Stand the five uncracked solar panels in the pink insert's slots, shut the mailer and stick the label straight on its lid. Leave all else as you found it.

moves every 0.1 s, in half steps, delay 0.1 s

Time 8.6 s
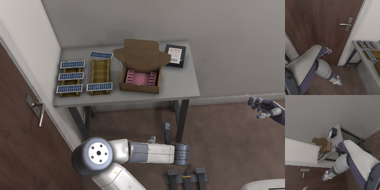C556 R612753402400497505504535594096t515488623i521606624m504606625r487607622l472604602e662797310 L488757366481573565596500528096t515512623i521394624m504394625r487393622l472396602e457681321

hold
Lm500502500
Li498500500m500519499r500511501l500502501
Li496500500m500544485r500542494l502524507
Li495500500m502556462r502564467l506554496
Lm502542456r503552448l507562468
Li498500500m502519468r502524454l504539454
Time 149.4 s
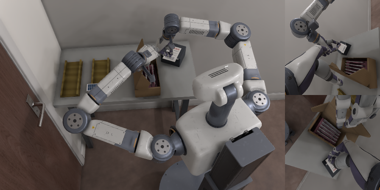C556 R526764493549586514413548508000t516543623i524551625m506551625r490541561l478541555e602728486 L495746466489590543426521436096t515512623i521394624m504394625r488393622l472395602e427730377

R508514501 L463516544520522473500
R510514501501500504500 L466526543520520473500
R508510501501500504500m500498499 L468538542520520473500
R506508502499500504500 L471550541520520473500
L475562540520520473500
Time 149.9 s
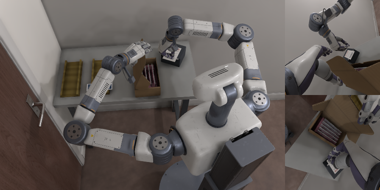C556 R528767493545588514411545508000t516543623i524551625m506550625r490541561l478541555e607731487 L488752478519580557424549457096t515512623i521394624m504394625r488393622l472395602e425747372

L476574538522520474500
L479584535522520474500e528610516
L482598532522518474500
L481626536519518477500i500509504
Rm500499500 L485628537516516478500t505496502i500512505r499502501
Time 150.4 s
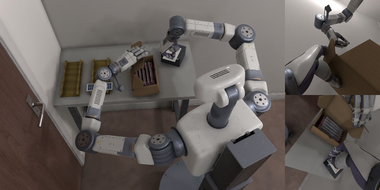C556 R529767493545588513411544508000t516543623i524551625m506550625r490541561l478541555e608731487 L482771486548558566434574484096t504519619i522385620m504394625r488392621l472395602e433780376

L498610529512514479500t513492505i499514506e566600530
L506602519509512486500t513489506i499511504e558580523
L499506510498500499500t514485506i499510503m500501500r500501500l500501501e498498499
Lt517484507i499509503
Lt516486505m500501500
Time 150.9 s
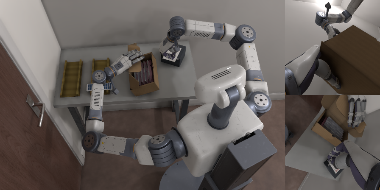C556 R528768494545588513411544508000t516543623i524551625m506550625r490541561l478541555e608731487 L479774489551558563436575483096t516512623i522397625m504394625r487394622l472396602e434781378

Lt509490503
Lt507490503
L506510502i499503501
L503510503t503492502
L504508501t501493502i499502500
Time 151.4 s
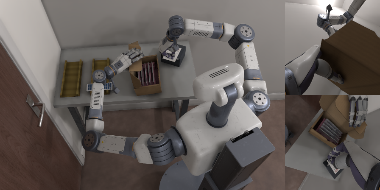C556 R528767493545588513411544508000t516543623i524551625m506550625r490541561l478541555e608731487 L479773489554554565438577486096t521509624i521399626m504394625r487394622l472396603e435783379

Lt500493502i499501500
L506506502t499493502m500501500r500501500
R494502523495502507500 L502500501t498493502
R484504552491502518500 L500492500t497493502i499498499
R478506579486504527500 L497482501
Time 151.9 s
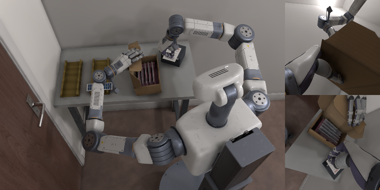C556 R527768498540591510408539507000t516543623i524551625m506550625r490541561l478541555e608733487 L479773489554553565439578487096t518508624i520400626m504395625r487395622l472396603e435784379

R476508591484504533500 L496474501t497495501i500497499
R477508596484504534500 L491466497t498498500i500496499
R475508595484506534500e490532503 L484462492t498505499i501496499
R471508587484506534500e480530502 L480454491t499507498i501496499
R468510578485506537500e473528503 L478448490
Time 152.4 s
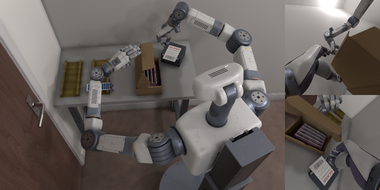C556 R519770521512599494401512508000t516543623i524551625m506550625r490541561l478541555e606742488 L476764488554552566439578488096t515507624i521396625m504395625r487395622l472396603e434780379

R465510564485504537500 L480454491i501500500
R460510552484504534500 L486466493
R454510539484506534500 L493482495t500501500
R450510527484506534500 L496492499i500499500
R445508517484506534500
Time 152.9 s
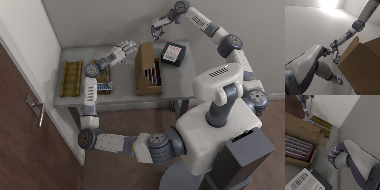C556 R507772533480596480402482513000t516543623i524551625m506550625r490541561l478541555e597749487 L473756487554552566439578488096t515511623i522397625m504395625r487395622l472396603e432776379

R440508506484504534500
R439508498485504535500
R435510492483506536500
R444508491485506531500
R457506489489504524500
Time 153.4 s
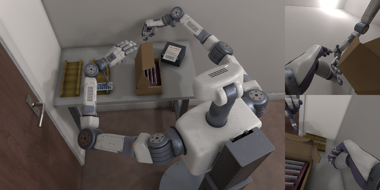C556 R492773533453583469412458521000t516543623i524551625m506550625r490541561l478541555e589757485 L473756487554552566439578488096t515511624i522396625m504395625r487395622l472396603e432776379

R475504493495502513500
hold
hold
hold
R509508493 L504500489494494494500
